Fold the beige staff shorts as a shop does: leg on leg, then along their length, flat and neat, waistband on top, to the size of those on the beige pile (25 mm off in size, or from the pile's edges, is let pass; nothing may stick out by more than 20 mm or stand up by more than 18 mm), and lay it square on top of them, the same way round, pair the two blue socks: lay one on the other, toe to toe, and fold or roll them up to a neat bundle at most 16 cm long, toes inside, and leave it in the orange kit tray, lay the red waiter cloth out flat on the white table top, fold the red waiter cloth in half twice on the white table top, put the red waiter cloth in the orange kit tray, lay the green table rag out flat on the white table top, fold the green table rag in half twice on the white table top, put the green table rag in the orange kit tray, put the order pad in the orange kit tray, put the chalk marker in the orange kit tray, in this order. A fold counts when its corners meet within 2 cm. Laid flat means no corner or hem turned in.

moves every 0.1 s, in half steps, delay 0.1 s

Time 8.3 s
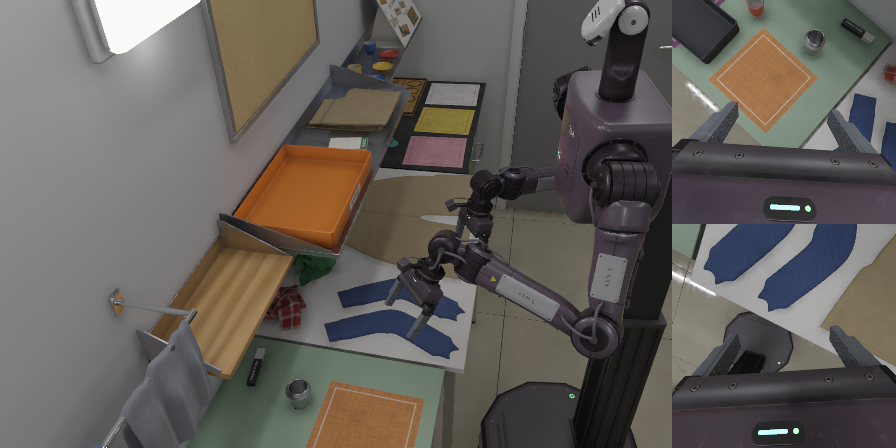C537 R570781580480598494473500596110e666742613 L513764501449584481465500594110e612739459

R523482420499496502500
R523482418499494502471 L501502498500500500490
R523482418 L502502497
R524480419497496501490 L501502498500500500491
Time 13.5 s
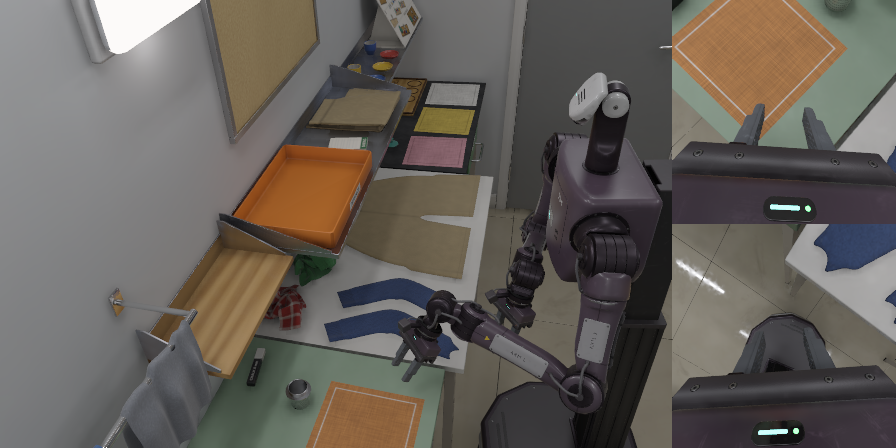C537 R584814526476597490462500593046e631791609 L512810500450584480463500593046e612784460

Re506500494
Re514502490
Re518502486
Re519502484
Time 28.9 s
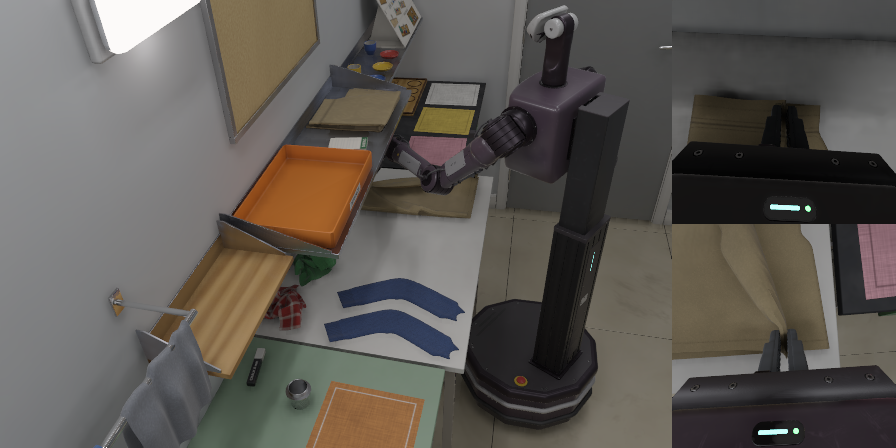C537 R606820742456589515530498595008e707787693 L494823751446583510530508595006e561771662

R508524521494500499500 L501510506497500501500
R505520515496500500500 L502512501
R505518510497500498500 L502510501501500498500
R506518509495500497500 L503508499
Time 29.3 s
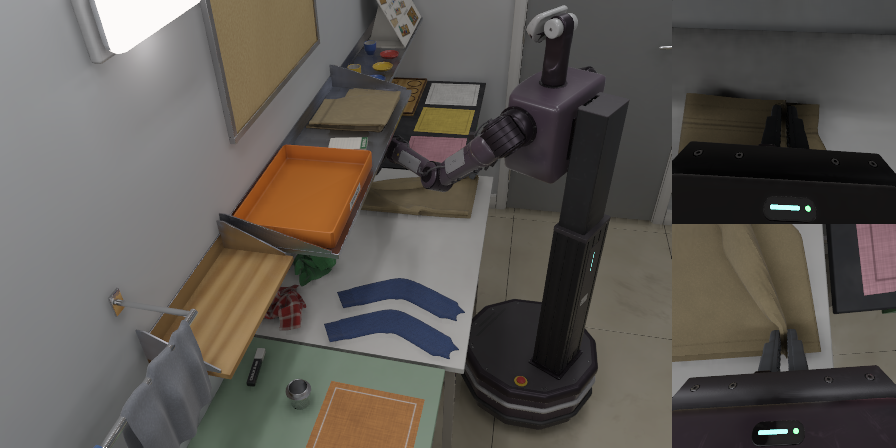C537 R607826747457589512530502595008e696787683 L494826752446584509530509595006e562769665

R505518510e468504499 L502508501
R505518510496502500500e476506509 L502510501498500499500
R506512506e484504507
R504504500498500499500e492502505
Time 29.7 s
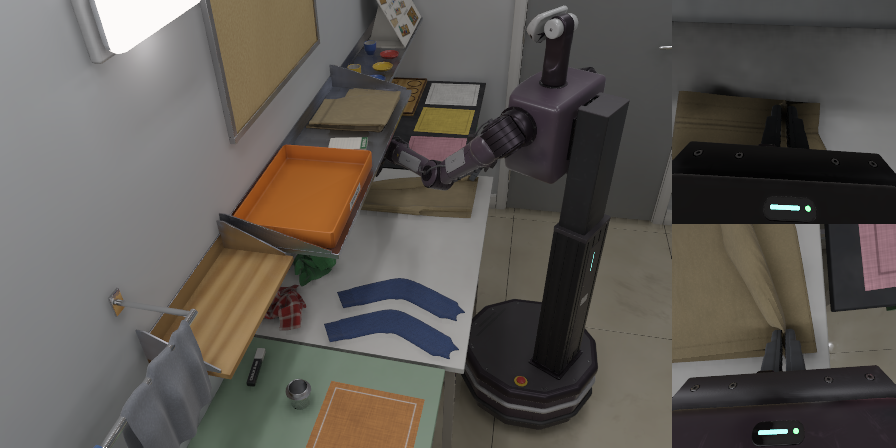C537 R607829749457590509530505595004e690788682 L494828752447584509530509595006e562769666

Re499502506
R501504498501500498490
L501500498
hold
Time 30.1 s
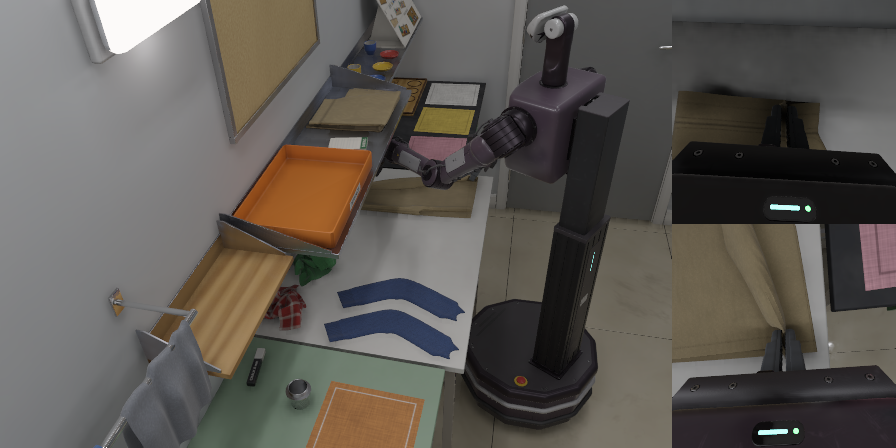C537 R607829749458590509530505595004e690788683 L494828752447584509530509595006e562768667

hold
R497482482504500500500 L499486490503500499500
R492462464510500499500 L498474485504500500500
R491452454513500501500 L497468482505502503500
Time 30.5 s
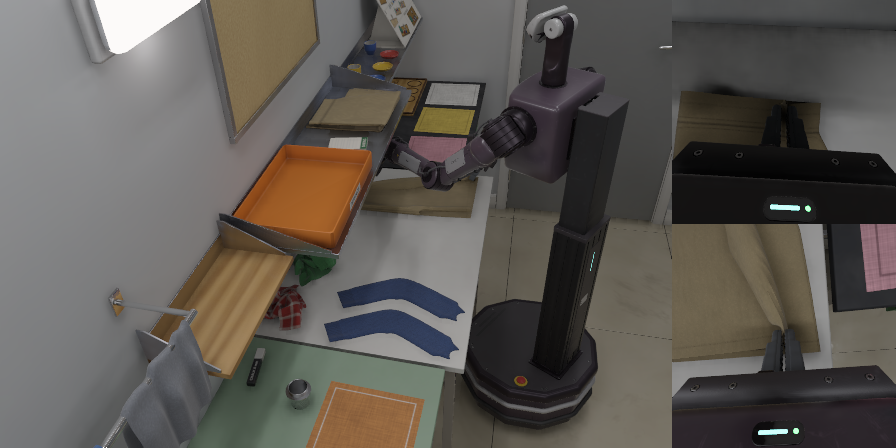C537 R606827747458590511530503595003e693788684 L494827751448585510530508595006e562769665

R491450450512500503500 L500468481506502501500
R488452448509500501500 L497470479506500501500
R484454446507500497500 L493474477
R483456445508500495500 L491478476503500502500
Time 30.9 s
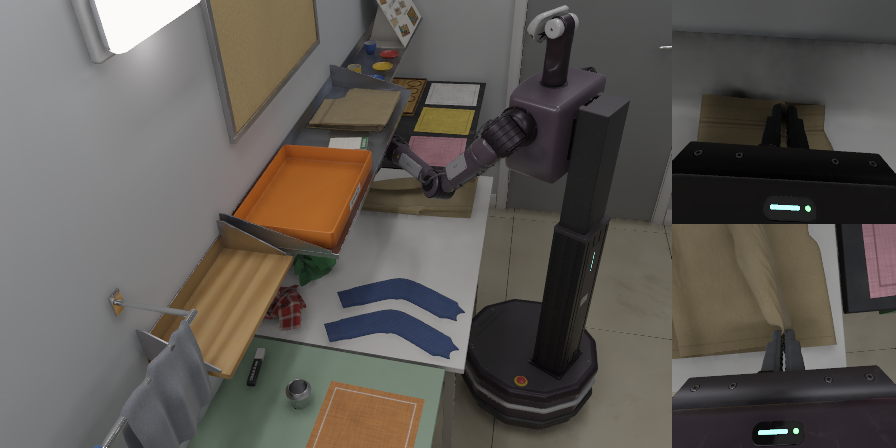C537 R604816736458589518530495595003e711786704 L494820747446583513530504595006e561773658

R484456443509500496500 L491478476506500501500
R485454444509498496500 L492476474506500501500
R487456445508498495500 L494476475505500503500
R487466452505500496500 L496482476
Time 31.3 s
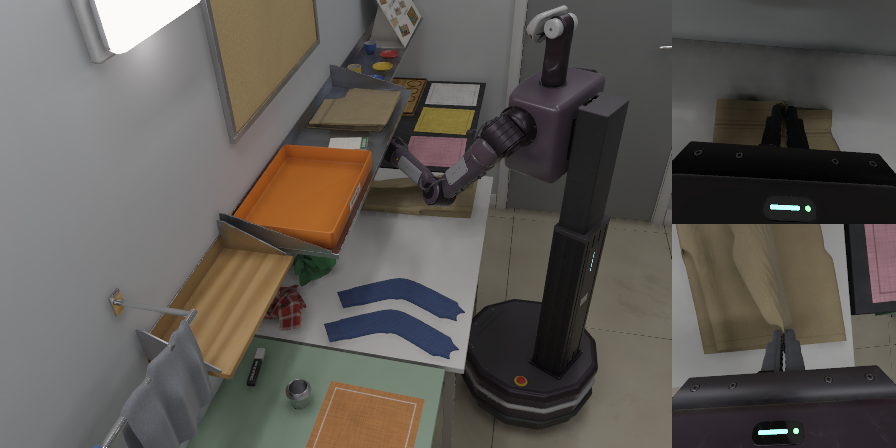C537 R600807724461589524530487595003e707786725 L492815742446582517530501595006e561776652

R489478460503502495500 L497488479
R491484466504500493500 L497492482
R491484466504500493500 L494492482
R491484466504500493500 L495492481
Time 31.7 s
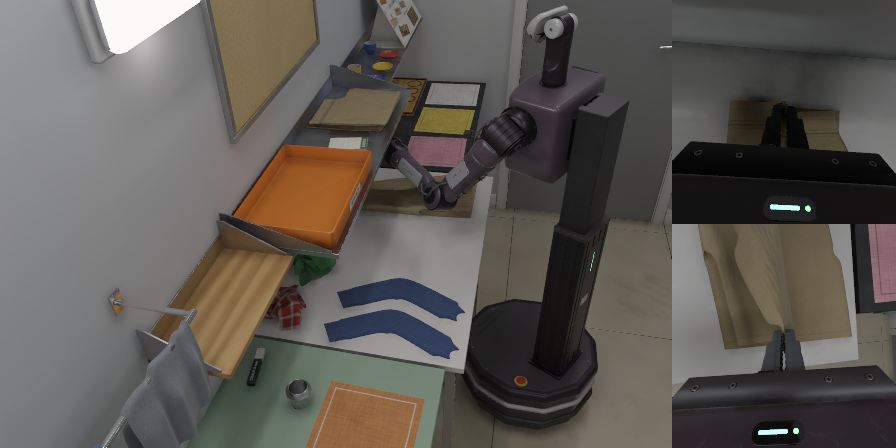C537 R598802716465590528530483594003e696788727 L490813738445582517530500595006e561777648

R494486472505500496500 L498494485
R503504502502500501500 L502500501498500499500
R514524535496500507500 L507508519
R521534550492498509500 L513514532496500500500
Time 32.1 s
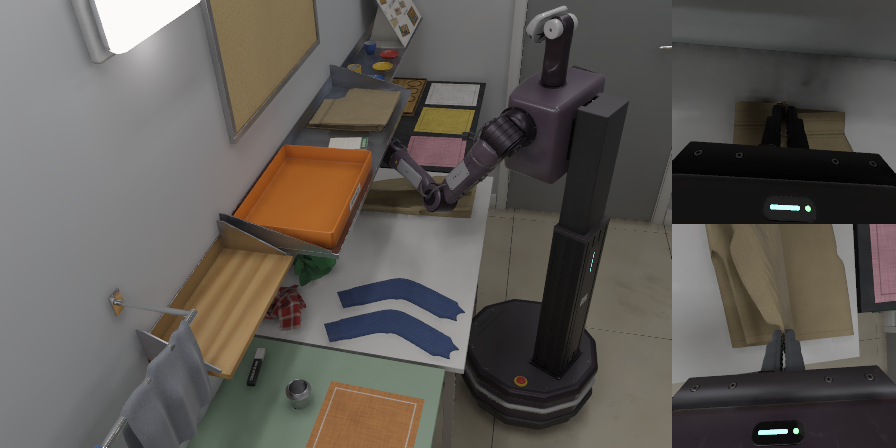C537 R597801713467590529530481594003e690789727 L489813736446582517530501595006e561778647

R521534550494498510500 L514514530494500501500
R519532549495498511500 L511512528494500501500
R517532548495498511500 L510514525496500500500
R514534542493500507500 L507516519497500501500
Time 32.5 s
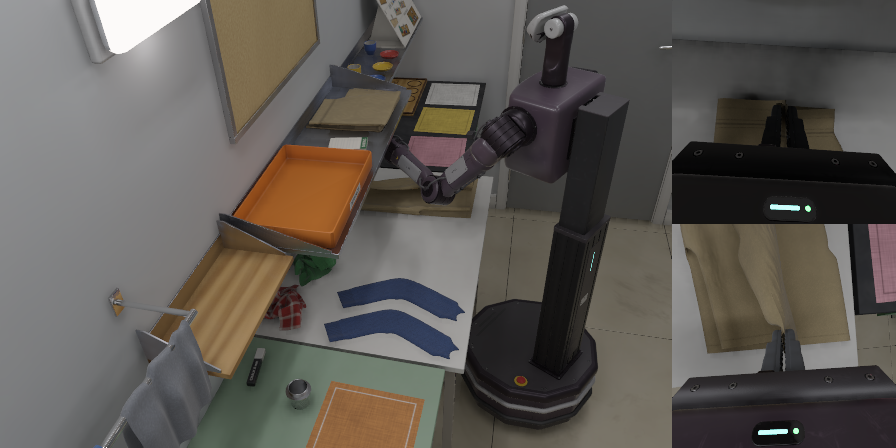C537 R601809725459588524530488595003e706785728 L492817744445583513530505595006e560775653

R513534536492500502500 L506518513497500501500
R514536535492500502500 L505518510
R513536536492502502500 L504516509498500499500
R515536537493502500500 L506518509496500500500
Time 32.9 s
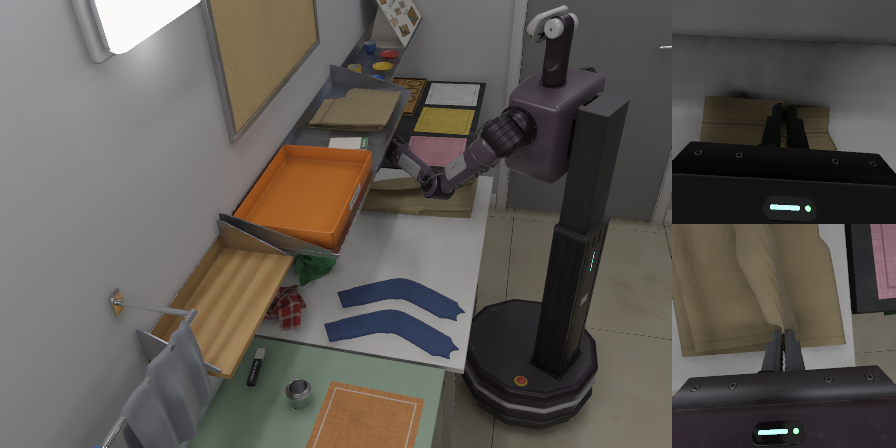C537 R604817734457588518530496595003e714785712 L493821747445583511530507595006e561773658

R514534535493500500500 L507516511496500500500
R511528523493500500500 L503512507
R507522511494500499500 L503510502
R505518508495500497500 L503510499499500497500
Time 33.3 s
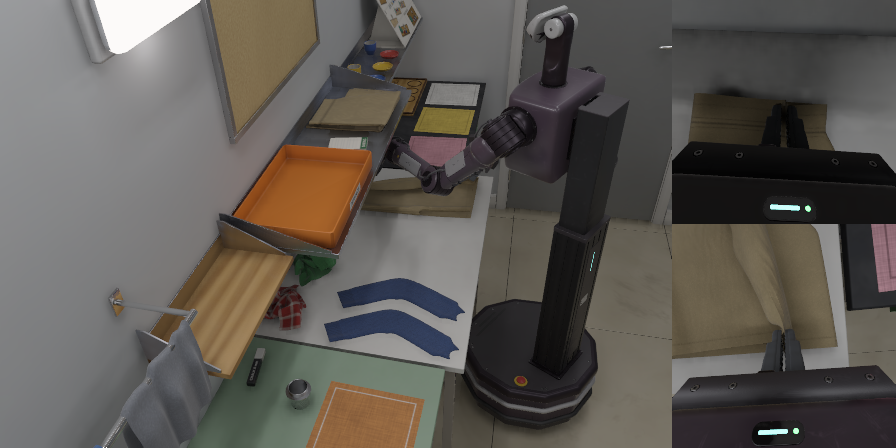C537 R606824740457589512530501595003e707787692 L494825749446584509530509595006e561771661

R505516508495500497500 L503510502
R505516508496500500500e471504487 L502510501
R505516508496500500500 L502508501
R504510505
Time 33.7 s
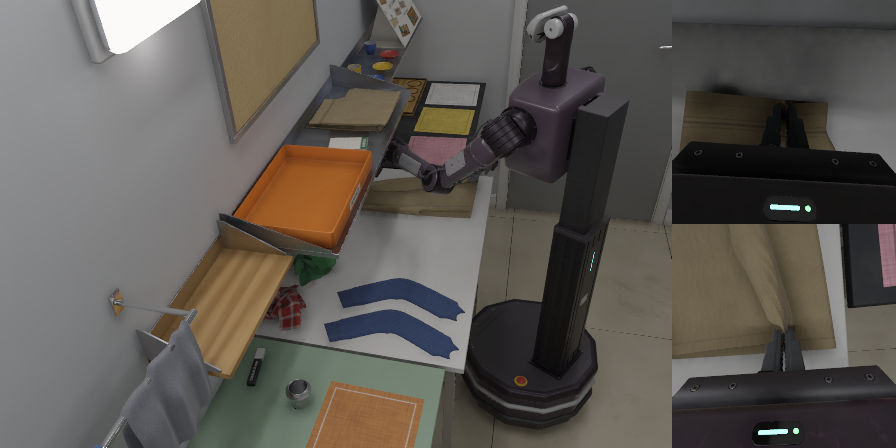C537 R606828742458590509530504595003e701787688 L494827749447584509530509595006e562771663

hold
hold
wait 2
L499500497
hold
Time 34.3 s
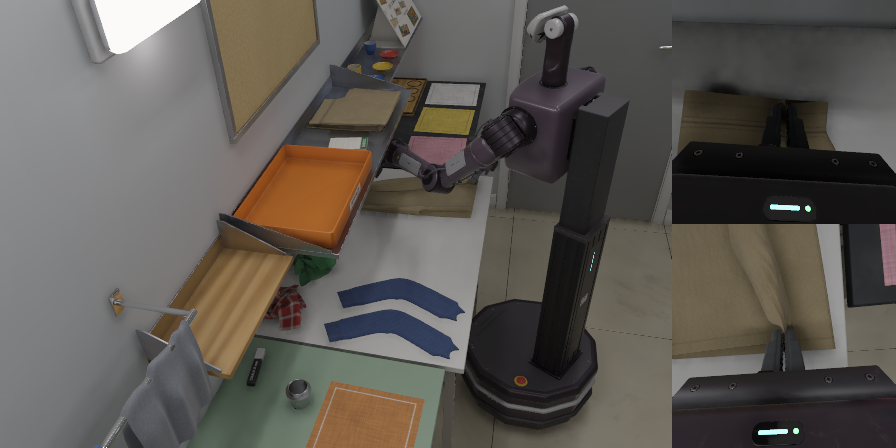C537 R607829743458590508530505595003e699788686 L494828750447584509530509595006e562771663

hold
hold
R505500508 L502498504
R508498517 L503496507
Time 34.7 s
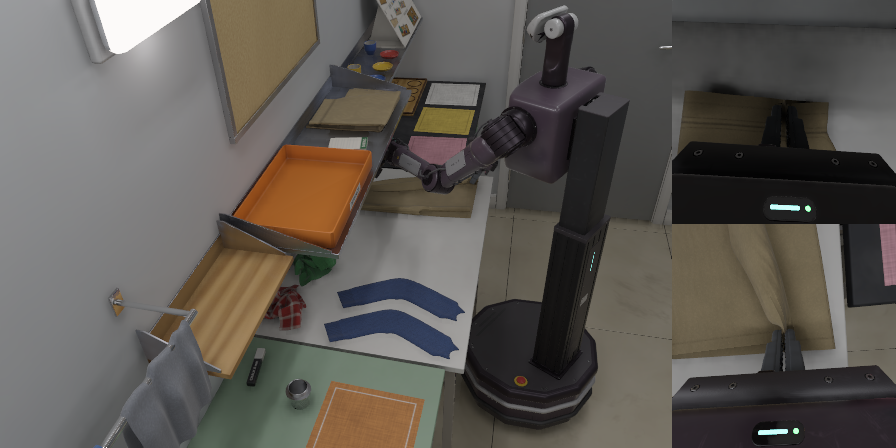C537 R607829743458590508530505595003e699788686 L494828749447584509530509595006e562771663

R508496521 L505496508
R507496519 L503498507
R507498511e484506511 L502498504500500500500
Re506510536
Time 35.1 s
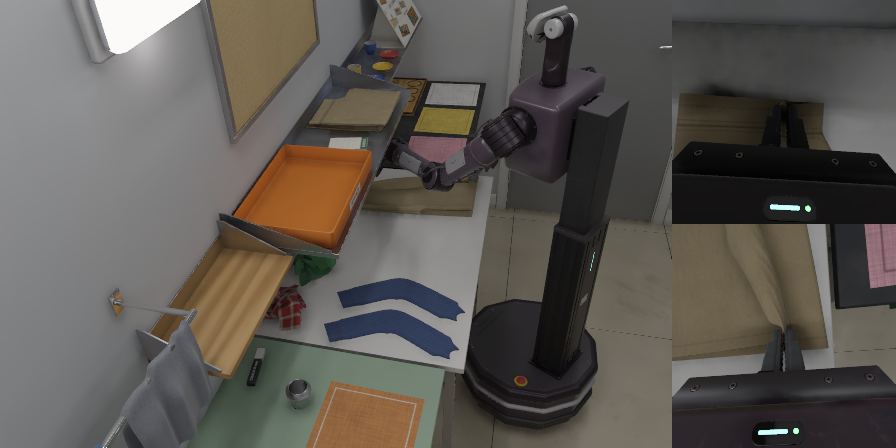C537 R608828747458590508530505595003e692788683 L494828751447584509530509595006e562770665

Re515510547
Re518508554
Re521506560
R501500498e525504565
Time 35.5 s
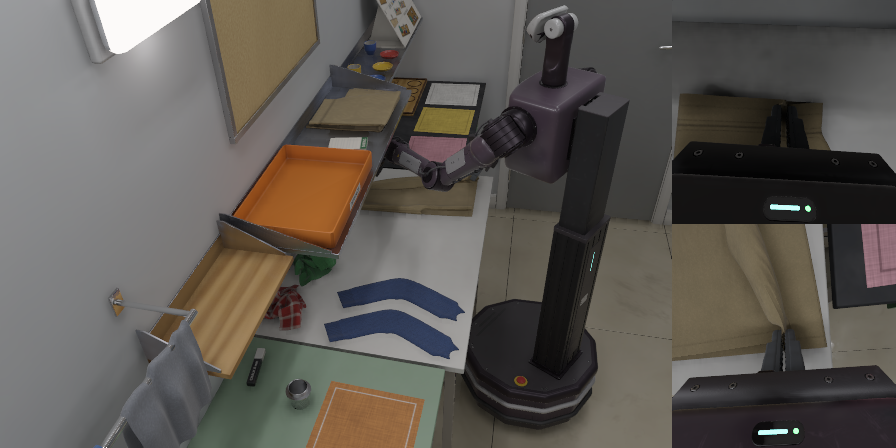C537 R608828747458590508530505595003e696790692 L494828752447584509530509595006e562770665

R501500498e530500570
Re533494577
Re532488581
Re531482583
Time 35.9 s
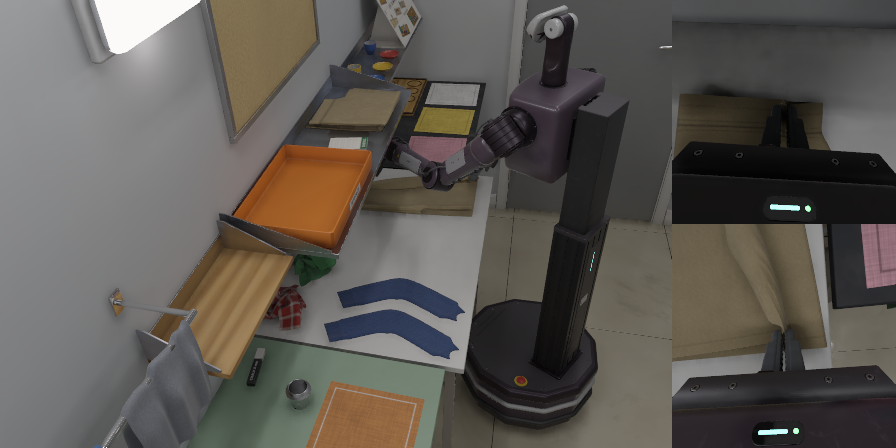C537 R608828747458590508530505595003e704789707 L494828752447584509530509595006e562770665

Re530478584
Re525472586
Re520466585
Re517462583
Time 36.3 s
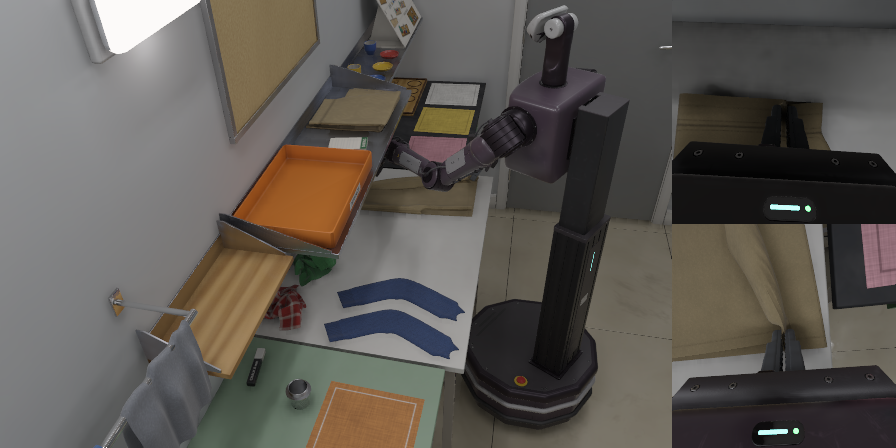C537 R608828747458590508530505595003e711784725 L495828752447584509530509595006e562770665

Re512460580
R500498496e508456575
Re502454572
R502500497e498454567
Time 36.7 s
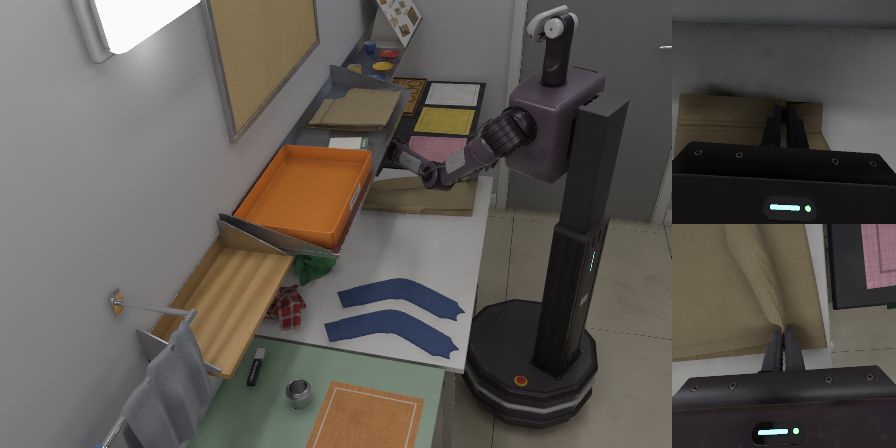C537 R608828747458590509530505595003e714776742 L494828752447584509530509595006e562769665

Re495456561
R504500498500500500530e494464543 L501498498503500499527
R504502500e496482521 L500498500506500499500
R504502500503500499500 L500498500506500499500
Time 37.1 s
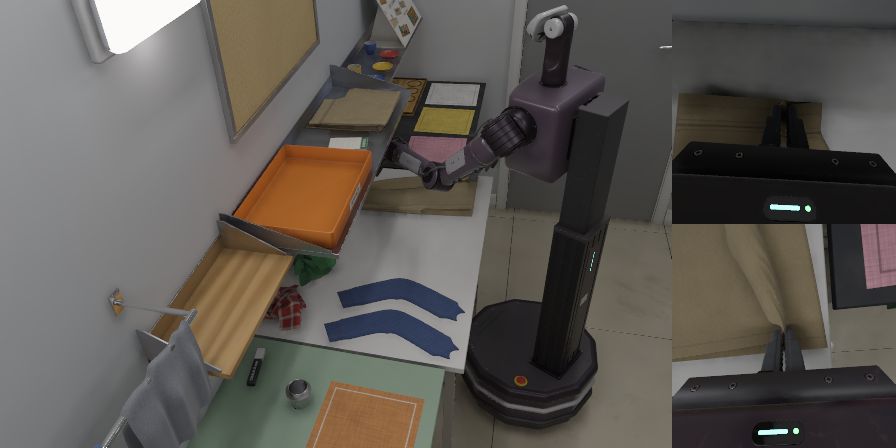C537 R608829748458590509530505595003e714766754 L495828752447585510530507595006e562770665

L501498498
hold
R501500498 L503500499
hold
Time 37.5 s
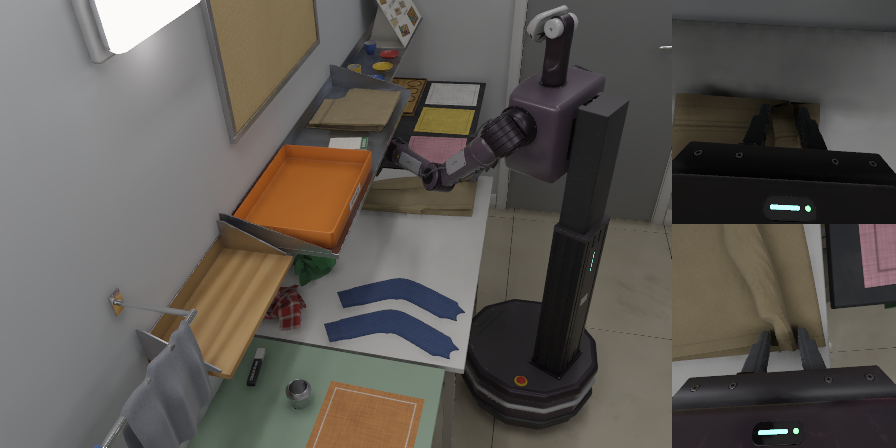C537 R608829748458590510530503595033e714766755 L495828752448585511530506595033e563770665

R502500501
R503500507 L502498504
R507498516501500498500 L506496513503500499500
R510498522 L510496522
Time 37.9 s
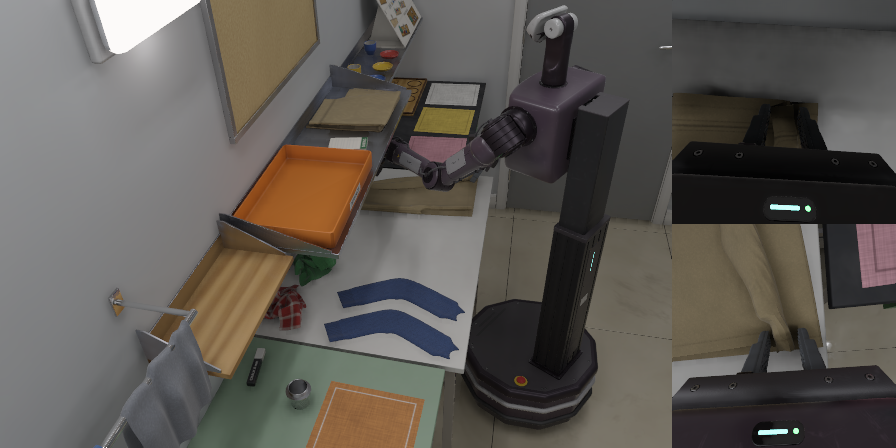C537 R609829749459591510530503595033e714765755 L495828753448585512530505595033e563770665

R509498524501500498500 L510498522503500499500
R508498526502500497500 L510496522503500499500
R508498526 L508498521504500498500
R509498524501500498500 L508496521
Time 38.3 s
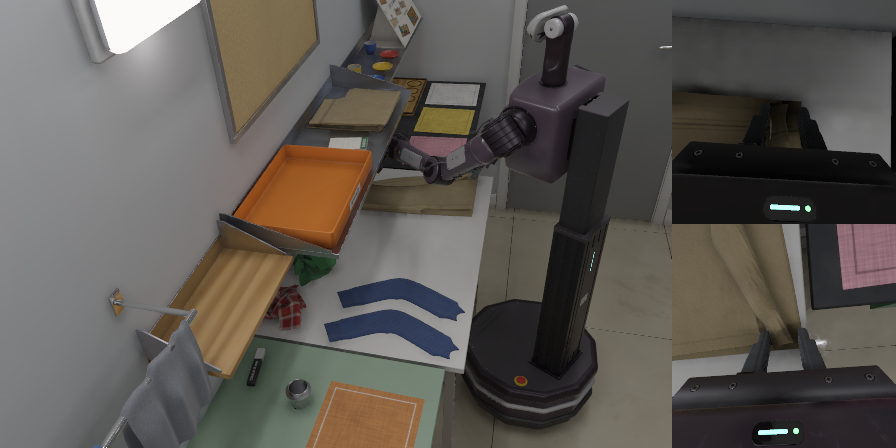C537 R611829755460591511530502595033e715763756 L497828759449585513530503595033e564767670

R509498524501500498500 L509498520503500499500
R509498524502500497500 L508496521503500499500
R509498524 L508498521503500499500
R509486524 L513488520503500499500
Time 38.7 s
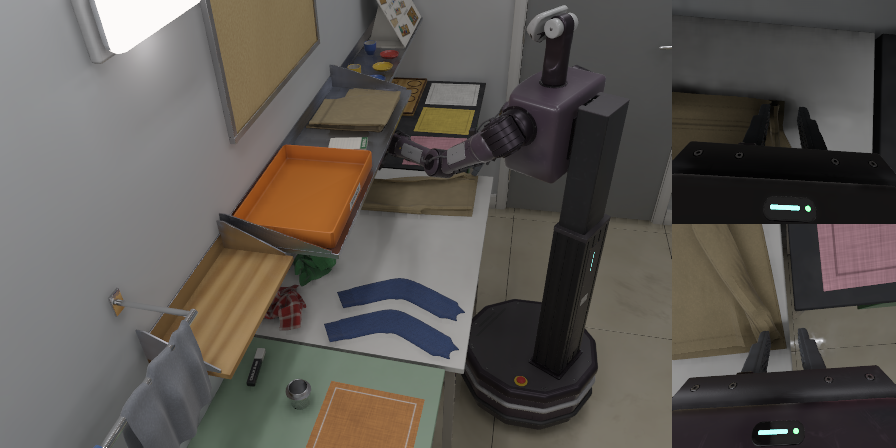C537 R613829761462592511530501595033e715762757 L498827765449585515530501595033e565763675

R511468521 L522472518
R510454518e498476518 L524456518
R511450516e496472521 L526454516
R509462512501500498500e497480517 L520466513
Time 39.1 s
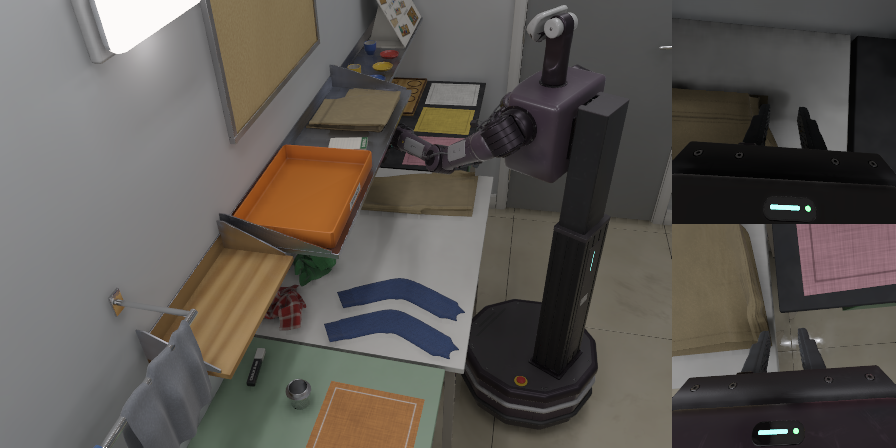C537 R615822766462592511530501595033e716757760 L503821769449585515530500595033e567761678

R504484505 L510484504
hold
hold
hold
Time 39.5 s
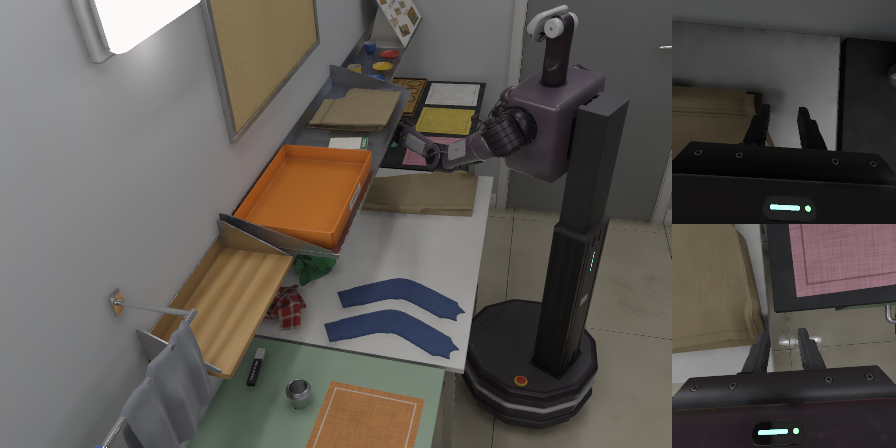C537 R616818768463592512530500595033e717754762 L505818771449585515530500595033e567761679

L502498497
hold
R498498496
hold
hold
